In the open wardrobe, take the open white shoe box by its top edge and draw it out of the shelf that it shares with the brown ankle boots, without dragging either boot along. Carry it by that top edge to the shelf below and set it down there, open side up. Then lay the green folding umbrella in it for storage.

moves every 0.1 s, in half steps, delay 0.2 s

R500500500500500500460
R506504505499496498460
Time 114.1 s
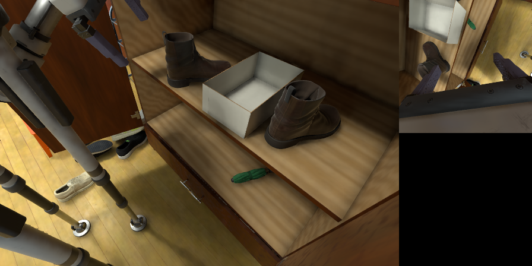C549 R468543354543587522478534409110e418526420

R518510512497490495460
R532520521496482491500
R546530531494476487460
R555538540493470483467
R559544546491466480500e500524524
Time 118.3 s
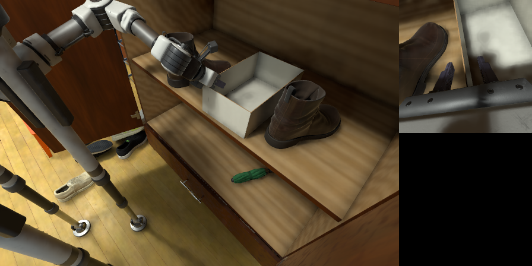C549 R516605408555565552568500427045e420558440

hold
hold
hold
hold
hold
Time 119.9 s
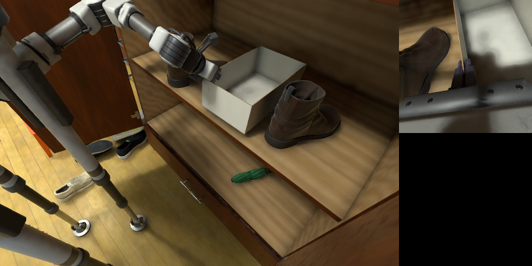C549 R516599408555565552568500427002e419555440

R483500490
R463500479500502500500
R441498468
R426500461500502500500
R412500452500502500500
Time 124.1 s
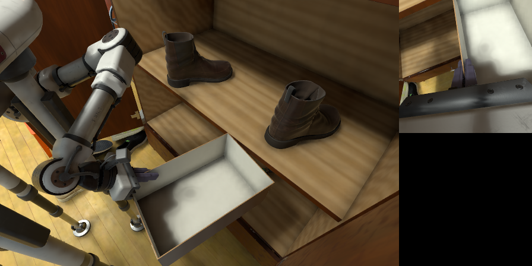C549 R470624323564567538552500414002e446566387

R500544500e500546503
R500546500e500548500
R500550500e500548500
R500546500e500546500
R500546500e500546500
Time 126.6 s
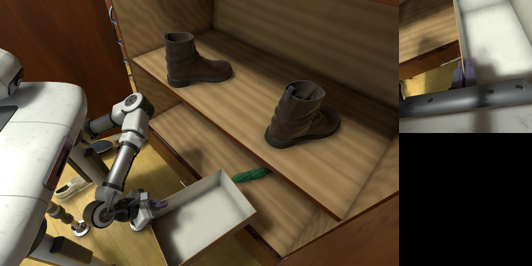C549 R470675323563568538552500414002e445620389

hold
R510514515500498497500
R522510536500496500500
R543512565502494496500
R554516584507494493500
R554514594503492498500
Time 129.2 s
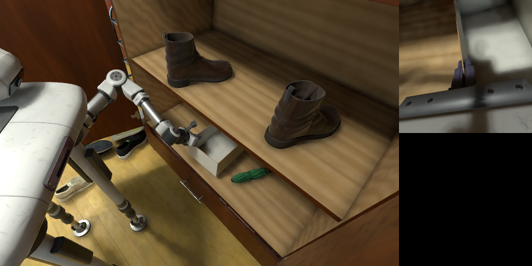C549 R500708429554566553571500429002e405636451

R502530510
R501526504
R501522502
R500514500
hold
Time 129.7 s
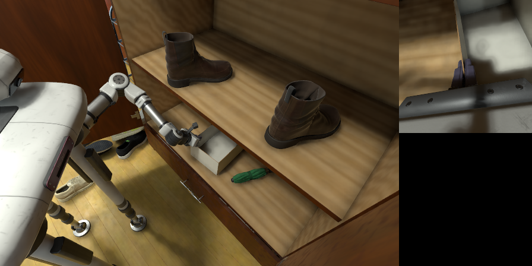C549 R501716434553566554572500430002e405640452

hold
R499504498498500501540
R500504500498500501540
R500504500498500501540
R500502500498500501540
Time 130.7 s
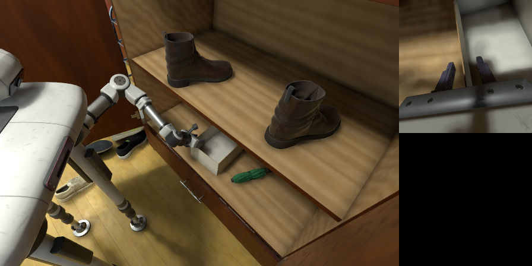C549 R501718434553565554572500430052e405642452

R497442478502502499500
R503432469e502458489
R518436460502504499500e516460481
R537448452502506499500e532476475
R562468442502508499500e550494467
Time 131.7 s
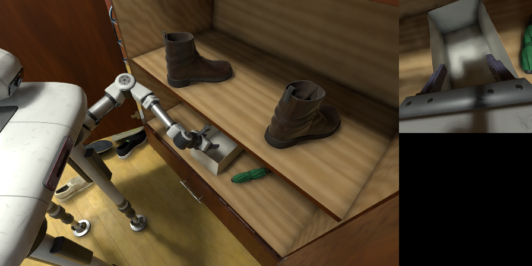C549 R518701414558565549564500423084e418635443

R587502422495520506500
R586506420495522506500
R585516423494526509500
R584532429494528509500
R577544439495530506500
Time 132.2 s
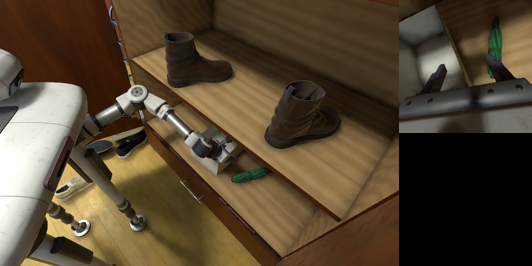C549 R541701395562570536551500414084e433640428

R568550450496530505500
R550544467498524504500
R532534480498516501500
R517518493
R506508498500504500500
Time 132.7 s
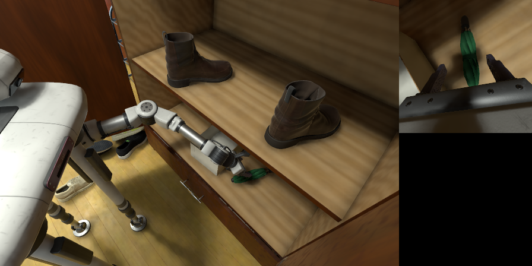C549 R557712382563575520531499405084e443650415

hold
hold
hold
R513510505
R529524509503502500500
R542544512506502501500
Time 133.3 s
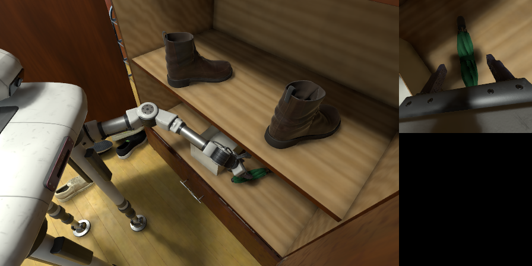C549 R559713382564575518528499404084e444652414

R551552513507502500500
R546560514506502501500
R537558511
R525550507503502500500
R518542505
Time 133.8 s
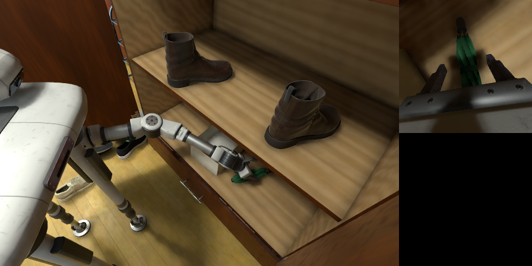C549 R568724385563575520527503404084e448661403

R511534502
R507528500
R503516500
hold
R500500500
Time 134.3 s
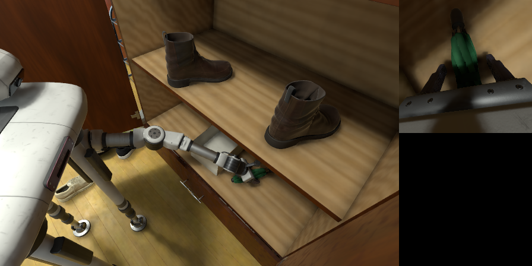C549 R573734386563575520526505404084e450669393

R500500500500500500495
hold
hold
R500500500500500500495
hold
R500500500500500500495
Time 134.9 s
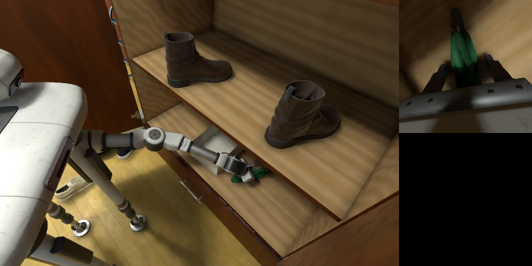C549 R573735386563575520526505404079e450670393

hold
R500500500500500500495
hold
R500500500500500500495
hold
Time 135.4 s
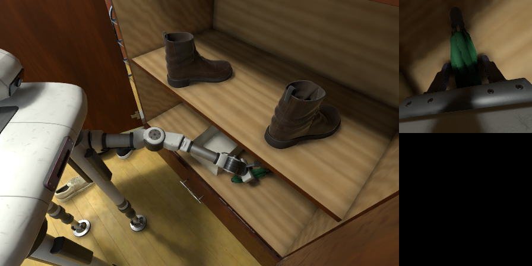C549 R573735386563575520526505404065e450670393

R500500500500500500495
hold
R500500500500500500495
hold
R500500500500500500495
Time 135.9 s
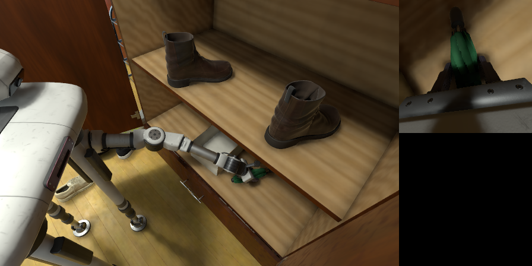C549 R573735386563575520526505404055e450670393

hold
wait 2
R500492500
R500484500
R500478500
R500478500
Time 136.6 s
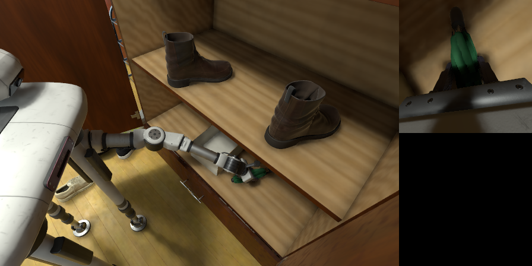C549 R573734386563575521526505404050e450669393

R500478500
R500478500
R500480500
R500480500
R500478500
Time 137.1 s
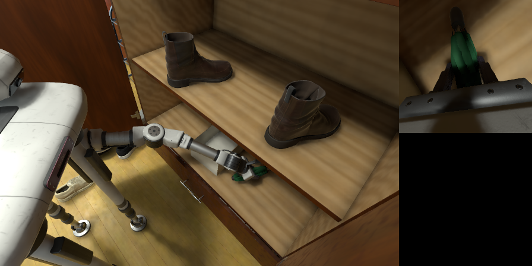C549 R573729386563575521526505404050e450666395

R500478500
hold
R500496500
hold
hold
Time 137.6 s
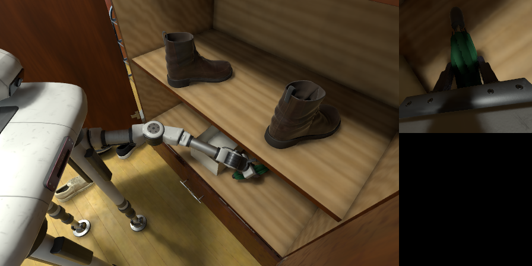C549 R573725386563575521526505404050e450664396

R493482505499498498500
R485460510495494496500
R474434523490492492500
R467420530489488491500
R458412544488486489500e463436587
R451414552488484489500e455434585
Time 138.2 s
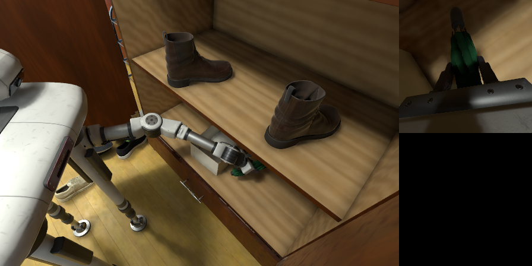C549 R569716389565573520530499405050e448659404

R445430568488482489500
R444450576490482490500
R442476587494482492500
R439500594497482495500
R439528594501480502500
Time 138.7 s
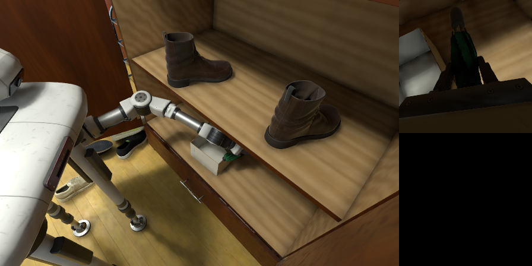C549 R556699404569568523543487410050e436646425

R440550589503476508500
R445572575506476513500
R450586564506476515500e494524509
R462590546503482515500e503528500
R473584531504486512500
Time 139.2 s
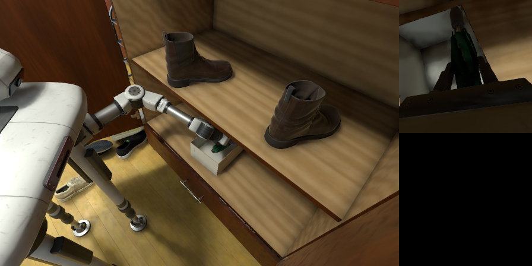C549 R541710425561570537559491420050e426647438

R484572519503492508500
R490560510501494504500
R495544506
R498536501
R498528501
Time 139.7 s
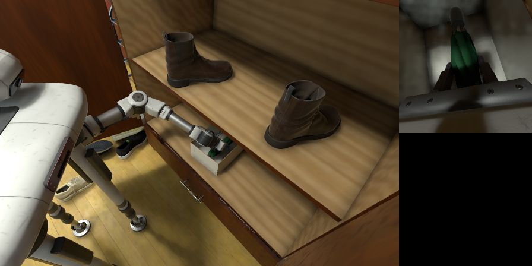C549 R536729432551574543567497426050e427655438

R500522500
R500510500
R500504500
R500502500500500500500
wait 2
R500502500500500500525
hold
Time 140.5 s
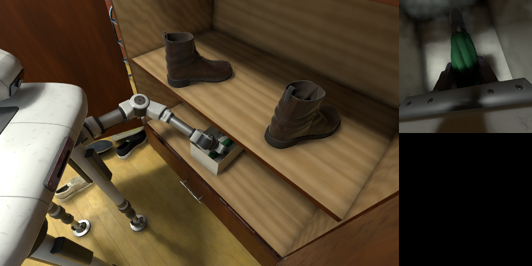C549 R536734432551574543567497426049e427659437

hold
hold
hold
R500500500
R498490497
R493472493
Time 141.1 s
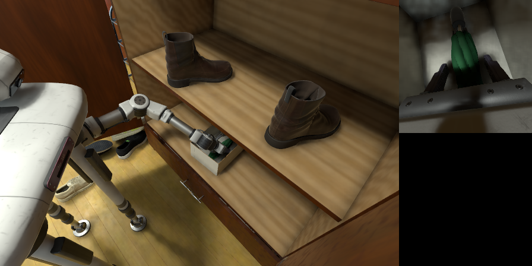C549 R536734432551574543567497426074e428659437

R489446491
R488428489
R489426488e490448507
R490436490
R482446481
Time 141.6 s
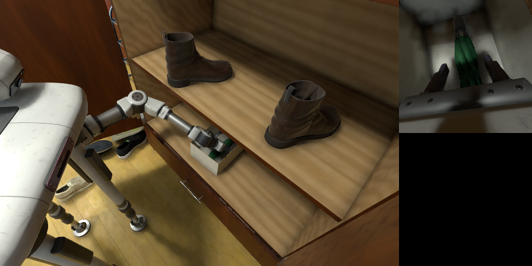C549 R534725430551574543567497426074e426654439

R466448465
R448442446
R434442437
R429446433
R430452435501502502500
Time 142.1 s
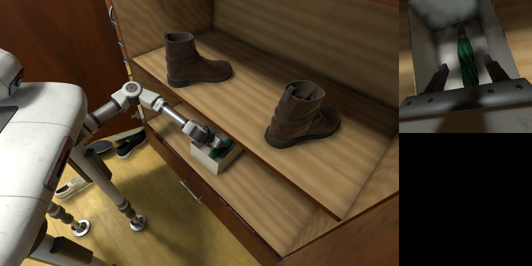C549 R527710423551574543567497426074e422643441

R441462444
R456474458
R473484475
hold
hold
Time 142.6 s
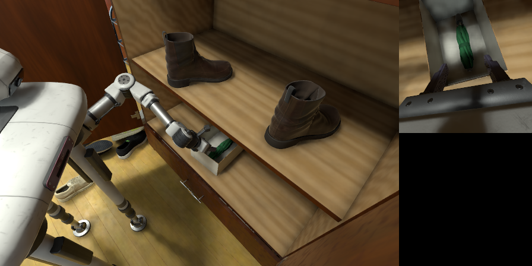C549 R512699408552574543566498425074e418634442

hold
hold
hold
hold
hold
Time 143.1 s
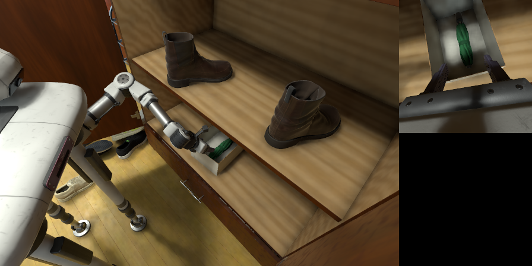C549 R510698407551574543566498425074e417633442

hold
hold
hold
hold
hold
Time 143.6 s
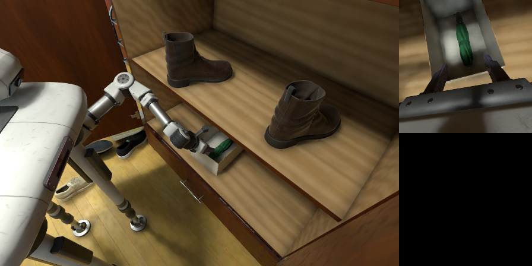C549 R510698407551574543566498425074e417633442

done
